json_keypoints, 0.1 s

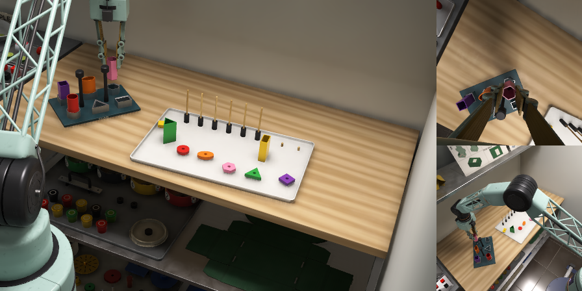R 923 301 989, 0 -1 -100, 39 -92 0, 33. Base. Camera -692 -732 1987, 76 29 -57, 40 -91 7
{"arm": {"points": [923.8, 301.6, 1108.6, 913.0, 325.1, 988.5, 933.8, 276.5, 988.7]}, "base": [0.0, 0.0, 0.000]}

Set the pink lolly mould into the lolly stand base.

{"arm": {"points": [923.0, 299.8, 1105.8, 919.2, 308.8, 985.8, 927.0, 290.4, 985.8]}, "base": [0.0, 0.1, 0.000]}
